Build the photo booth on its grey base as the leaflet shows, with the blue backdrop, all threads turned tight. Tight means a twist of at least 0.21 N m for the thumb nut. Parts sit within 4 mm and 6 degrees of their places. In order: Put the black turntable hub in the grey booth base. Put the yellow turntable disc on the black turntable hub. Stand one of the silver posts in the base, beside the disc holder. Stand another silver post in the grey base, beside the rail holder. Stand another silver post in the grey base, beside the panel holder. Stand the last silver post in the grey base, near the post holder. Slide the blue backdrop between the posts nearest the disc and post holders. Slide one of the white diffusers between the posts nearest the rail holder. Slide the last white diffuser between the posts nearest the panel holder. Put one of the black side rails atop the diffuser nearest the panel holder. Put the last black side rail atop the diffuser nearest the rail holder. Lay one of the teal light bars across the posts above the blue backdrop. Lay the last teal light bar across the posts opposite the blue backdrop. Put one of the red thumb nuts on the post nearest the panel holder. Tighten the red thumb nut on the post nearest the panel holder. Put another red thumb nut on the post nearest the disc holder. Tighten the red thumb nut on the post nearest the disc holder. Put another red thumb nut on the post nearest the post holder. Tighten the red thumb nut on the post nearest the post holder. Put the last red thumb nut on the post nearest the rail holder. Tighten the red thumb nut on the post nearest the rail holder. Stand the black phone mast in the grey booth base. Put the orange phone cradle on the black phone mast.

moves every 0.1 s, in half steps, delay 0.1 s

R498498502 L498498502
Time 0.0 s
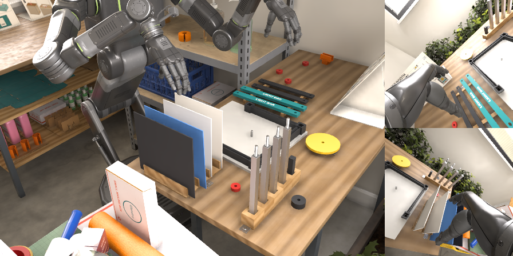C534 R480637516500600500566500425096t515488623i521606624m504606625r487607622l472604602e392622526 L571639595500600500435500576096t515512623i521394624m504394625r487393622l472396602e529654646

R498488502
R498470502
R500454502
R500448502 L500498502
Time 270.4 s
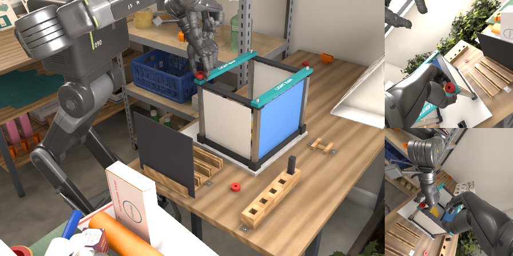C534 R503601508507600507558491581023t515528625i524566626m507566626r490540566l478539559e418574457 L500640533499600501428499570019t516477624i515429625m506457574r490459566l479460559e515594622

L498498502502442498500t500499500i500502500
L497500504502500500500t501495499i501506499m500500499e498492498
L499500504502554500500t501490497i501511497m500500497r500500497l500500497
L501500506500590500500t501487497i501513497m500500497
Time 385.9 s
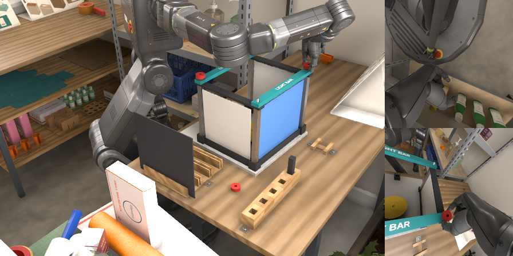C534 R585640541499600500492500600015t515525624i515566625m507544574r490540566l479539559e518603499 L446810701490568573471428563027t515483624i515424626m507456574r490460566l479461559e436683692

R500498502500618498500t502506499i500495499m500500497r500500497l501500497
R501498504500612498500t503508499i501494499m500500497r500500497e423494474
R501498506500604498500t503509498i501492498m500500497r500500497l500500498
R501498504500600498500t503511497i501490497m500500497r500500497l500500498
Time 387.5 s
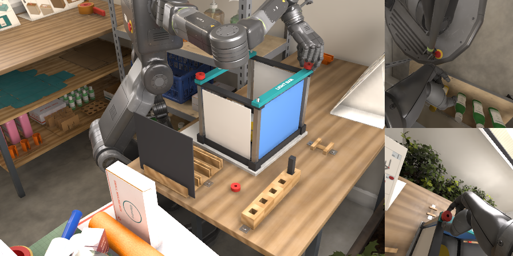C534 R585640541501600500566499425016t514525624i515567625m507544564r491540557l478540552e518604499 L446810701490568573471428563027t515483624i515424626m507456574r490460566l479461559e436683692

R498500502500388502500e403484459
R500498502500386500500
R503498504500390500500
R504498503500396498500e459500489
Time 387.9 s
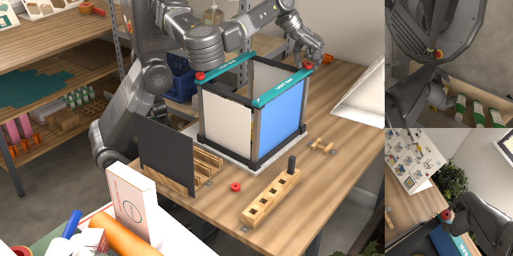C534 R584640541499600500599501486018t514523624i515569625m507544564r491540557l478540552e502601493 L446810701490568573470428563027t515483624i515424626m507456574r490460566l479461559e436683693

R504498503502402498500
R504498503502402500500
R502498502502402500500
R502498502500396500500
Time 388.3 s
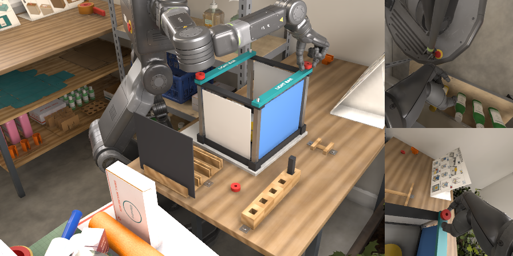C534 R585640541500600500586501552018t514523624i515569625m507544564r491540557l478540552e497601492 L446810701490568573471428563027t515483624i515424626m507456574r490460566l479461559e436683692

R502498502500390500500i500501500m500500504r500499502l500500503
R501498504500384500500t501500500m500500506
R501498504500384500500t501501501i500500501m499500509r499500509l501499507
R501500504500394502500t501504501i500497501
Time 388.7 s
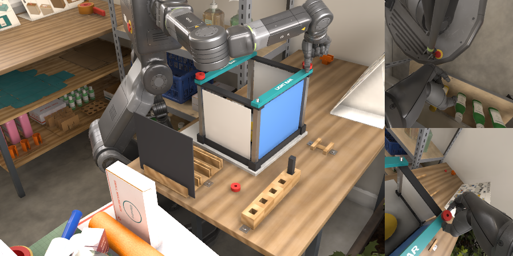C534 R585640541500600500529500596018t514523624i515570625m507543568r491539558l478540554e509602495 L446810701490568573470428563027t515483624i515424626m507456574r490460566l479461559e436683692

R501500504500412502500i500496500
R502500502500444502500t501505499i501494499r500501501e549498527
R500498502498474502500t500510498i501490498m500500498r500501498l500501498
Rt500507498i501493498m500500497r500500497
